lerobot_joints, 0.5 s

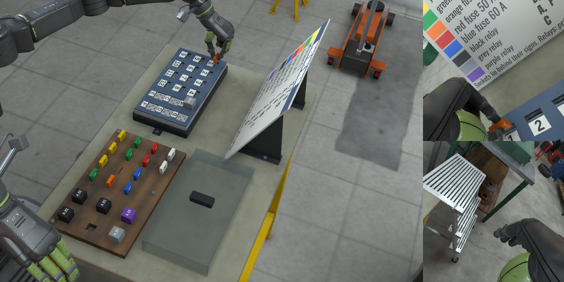R joints 114 36 -73 63 -104 94 -156, 597 -272 283, 0 0 -100, 100 0 0, 96, tips 15 -12 123, 21 106 124, 4 106 125, -13 107 122, -28 104 102. L joints 95 76 -80 59 90 -67 -12, 505 628 68, -1 0 -100, -99 -11 1, 0, tips 15 -35 124, 16 -54 126, 7 -45 63, -10 -43 56, -22 -41 51. Torso joints 246. Camera 1019 -614 1138, -26 63 -73, 89 45 7
{"right_j1.pos": 114.1, "right_j2.pos": 36.4, "right_j3.pos": -72.6, "right_j4.pos": 63.0, "right_j5.pos": -103.6, "right_j6.pos": 93.7, "right_j7.pos": -155.5, "right_grip.pos": 100, "right_thumb_x.pos": 15.0, "right_thumb_y.pos": -12.1, "right_thumb_z.pos": 123.1, "right_index_x.pos": 21.1, "right_index_y.pos": 105.6, "right_index_z.pos": 124.2, "right_middle_x.pos": 4.0, "right_middle_y.pos": 106.3, "right_middle_z.pos": 125.3, "right_ring_x.pos": -12.5, "right_ring_y.pos": 106.7, "right_ring_z.pos": 121.6, "right_little_x.pos": -28.1, "right_little_y.pos": 104.4, "right_little_z.pos": 102.2, "left_j1.pos": 94.9, "left_j2.pos": 76.1, "left_j3.pos": -79.7, "left_j4.pos": 58.7, "left_j5.pos": 90.5, "left_j6.pos": -67.5, "left_j7.pos": -12.5, "left_grip.pos": 0, "left_thumb_x.pos": 15.0, "left_thumb_y.pos": -34.7, "left_thumb_z.pos": 124.0, "left_index_x.pos": 16.3, "left_index_y.pos": -53.8, "left_index_z.pos": 125.7, "left_middle_x.pos": 6.7, "left_middle_y.pos": -45.0, "left_middle_z.pos": 62.9, "left_ring_x.pos": -10.5, "left_ring_y.pos": -43.4, "left_ring_z.pos": 55.6, "left_little_x.pos": -22.1, "left_little_y.pos": -41.5, "left_little_z.pos": 50.7, "t1.pos": 245.8}

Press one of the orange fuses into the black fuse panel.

{"right_j1.pos": 114.0, "right_j2.pos": 36.2, "right_j3.pos": -72.7, "right_j4.pos": 62.7, "right_j5.pos": -103.7, "right_j6.pos": 93.7, "right_j7.pos": -155.6, "right_grip.pos": 100, "right_thumb_x.pos": 14.9, "right_thumb_y.pos": -12.0, "right_thumb_z.pos": 123.1, "right_index_x.pos": 21.1, "right_index_y.pos": 105.6, "right_index_z.pos": 124.3, "right_middle_x.pos": 3.9, "right_middle_y.pos": 106.3, "right_middle_z.pos": 125.3, "right_ring_x.pos": -12.6, "right_ring_y.pos": 106.7, "right_ring_z.pos": 121.6, "right_little_x.pos": -28.2, "right_little_y.pos": 104.3, "right_little_z.pos": 102.2, "left_j1.pos": 92.2, "left_j2.pos": 76.6, "left_j3.pos": -80.0, "left_j4.pos": 59.2, "left_j5.pos": 91.7, "left_j6.pos": -64.7, "left_j7.pos": -12.7, "left_grip.pos": 0, "left_thumb_x.pos": 16.2, "left_thumb_y.pos": -45.4, "left_thumb_z.pos": 120.9, "left_index_x.pos": 18.3, "left_index_y.pos": -42.1, "left_index_z.pos": 121.4, "left_middle_x.pos": 6.7, "left_middle_y.pos": -45.0, "left_middle_z.pos": 62.8, "left_ring_x.pos": -10.7, "left_ring_y.pos": -43.7, "left_ring_z.pos": 55.3, "left_little_x.pos": -21.3, "left_little_y.pos": -40.6, "left_little_z.pos": 51.4, "t1.pos": 245.8}
